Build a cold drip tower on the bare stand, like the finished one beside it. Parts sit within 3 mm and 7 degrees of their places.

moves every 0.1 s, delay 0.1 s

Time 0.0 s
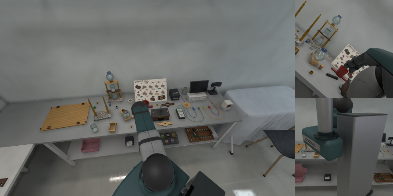C544 R487730350486588545484454587096t515488623i521606624m504606625e488634364 E454544

hold
E509502
E533508
E567516
E600524
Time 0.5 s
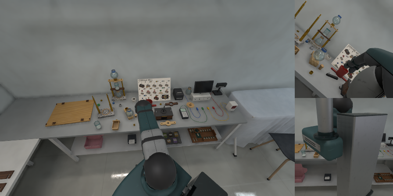C545 R500729351491588546493454588096t515488623i521606624m504606625e503633364 E460545

E624530
E632532
E625530
E601525
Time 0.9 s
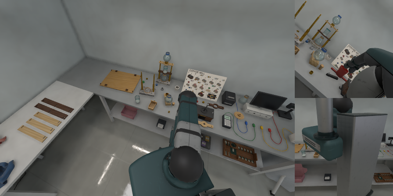C553 R561727335516588544539454580096t515488623i521606624m504606625e570631345 E491553

E566516
hold
hold
hold
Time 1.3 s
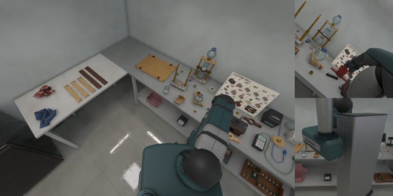C556 R583726319525588539556454569096t515488623i521606624m504606625e594630327 E504556

hold
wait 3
B500500498
B500500493
B500500486
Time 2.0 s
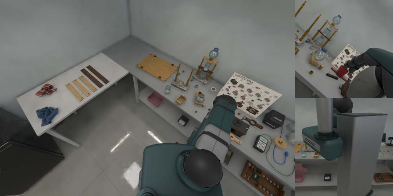C556 R583726319525588539556454569096t515488623i521606624m504606625e595630326 E504556

B500500479
B500500473
B500500467
B500500461
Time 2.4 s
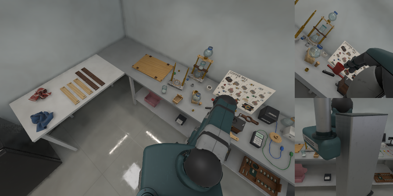C556 R583726318525588539556454569096t515488623i521606624m504606625e595630326 E504556

B500500455
R501500500 B500500450
B500500445
B500500441
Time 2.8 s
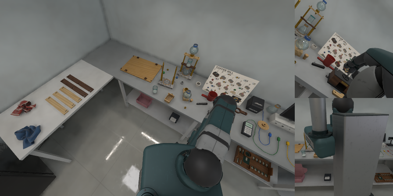C556 R583726318525588539556454569096t515488623i521606624m504606625e596630325 E504556

B500500436
B500500431
B500500428
B500500425
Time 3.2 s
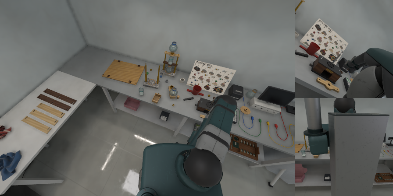C556 R583726319525588539556454569096t515488623i521606624m504606625e597630325 E504556

B500500422
R500500499 B500500419
B500500416
B500500414
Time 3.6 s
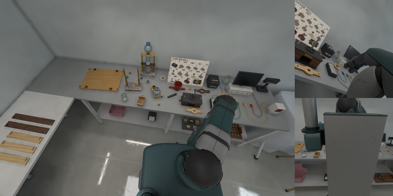C556 R583726318526588539556454568096t515488623i521606624m504606625e597630325 E504556

B500500413
B500500413
B500500412
B500500412
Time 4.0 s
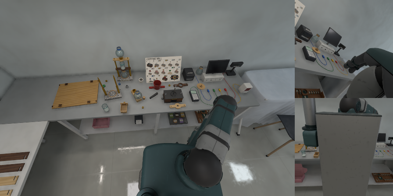C556 R583726318526588539556454568096t515488623i521606624m504606625e597630325 E504556

B500500414
B500500415
B500500416
B500500418
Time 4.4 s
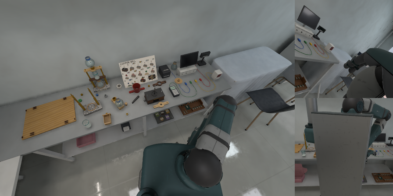C556 R583726318526588539556454568096t515488623i521606624m504606625e597630325 E504556

B500500420
B500500424
B500500427
B500500431
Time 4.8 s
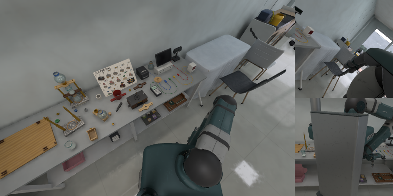C556 R583726318526588539556454568096t515488623i521606624m504606625e597630325 E504556

B500500435
B500500439
B500500445
B500500450
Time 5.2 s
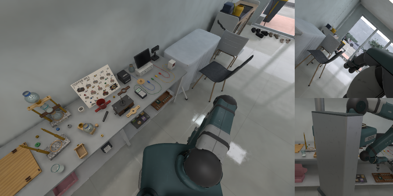C556 R583726318526588539556454568096t515488623i521606624m504606625e596630326 E504556

B500500455
B500500461
B500500467
R500500500 B500500473
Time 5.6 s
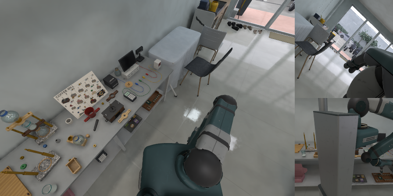C556 R583726318526588539556454568096t515488623i521606624m504606625e595630326 E504556

B500500479
B500500485
B500500491
B501500498
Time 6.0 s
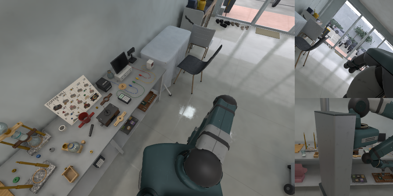C556 R583726318525588539556454569096t515488623i521606624m504606625e595630326 E504556

B505500507
B511500518
B519500529
R499500502 B525501538
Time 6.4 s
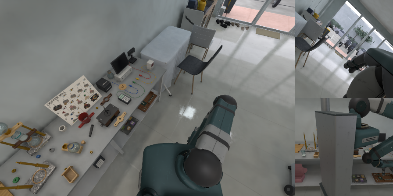C556 R583726319525588539556453568096t515488623i521606624m504606625e593630329 E504556

B531501547
R499500501 B537502555
B542502562
B546503569
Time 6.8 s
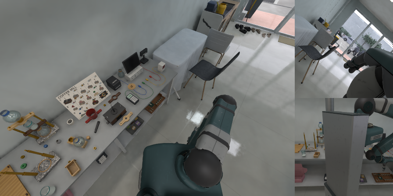C556 R583726319525588539556454569096t515488623i521606624m504606625e592630331 E504556

B550503574
B552504577
B554504580
B555504581
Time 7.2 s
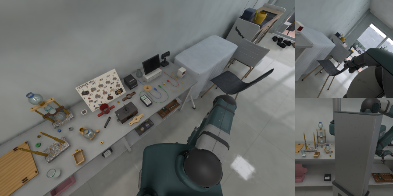C556 R583726319525588539556454569096t515488623i521606624m504606625e591630331 E504556

B555504580
B554504579
B552504577
B550504574
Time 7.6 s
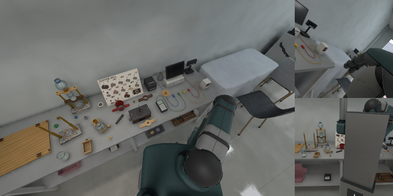C556 R583726318525589539556454569096t515488623i521606624m504606625e592630331 E504556

B547504568
B543503561
B538502553
B532502546
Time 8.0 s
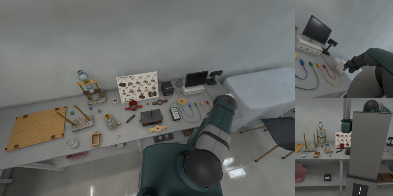C556 R583726318525589539556454569096t515488623i521606624m504606625e593630329 E504556

B526502539
B519501529
B512501517
R501500499 B506501508
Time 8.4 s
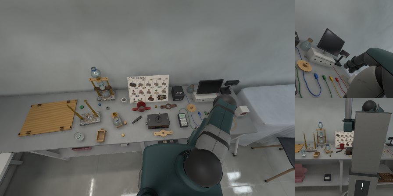C556 R583726318525589539556454569096t515488623i521606624m504606625e594630327 E504556

hold
hold
hold
hold
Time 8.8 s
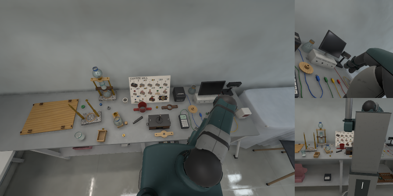C556 R583726319525588539556454569096t515488623i521606624m504606625e594630327 E504556

hold
hold
R500494506499498501500t500503501i500497501m500496500 B500500500
R500488514498497501500t500512501i500488501m500488500
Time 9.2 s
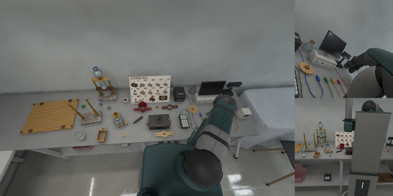C556 R583726319525589539556454569096t515488623i521606624m504606625e594628327 E504556

R501479524496495502500m500488500
R501473532495493503500t500512500i500489500m500488500
R501467538494492503500t500510500i500491500m500489500
R500464541493492503500i500495501m500497500
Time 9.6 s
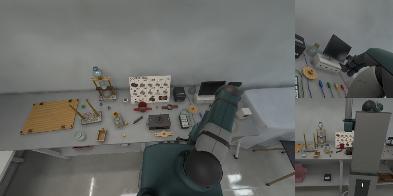C556 R583717330519592535551460576074t515502624i521591626m504592625e588603331 E504556

R500462542493493503500i500497500m500496500
R500463543493493503500t500508500i500496500m500497500
R501464544493493501500t501518498i500489499m500493499
R502466545493492499500t500501500i500500499m500499500
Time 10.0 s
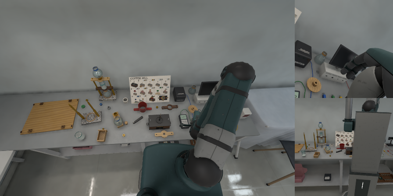C556 R584701348512595527544470585059t515511625i521585626m504586625e575570324 E504556

R504470547494491496500t500494500i500503500
R507473548495490493500i500505500
R509477548497489490500t500495500
R511481547498488488500
